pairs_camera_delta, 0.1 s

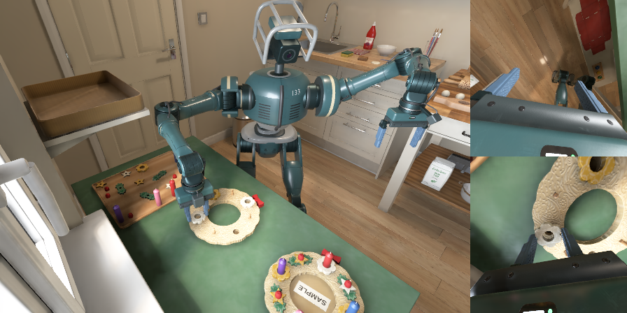R -125 192 856, 1 81 58, 90 -27 36, 49. L 539 -45 866, 1 82 58, -100 1 0, 110. Base. Camera 705, -1 -82 -58

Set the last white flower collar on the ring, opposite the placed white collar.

R: position x=+0 y=+1 z=+1 grip=-8 | L: position x=+0 y=+0 z=+0 | base forward=+0 left=+0 turn_left=+0.0
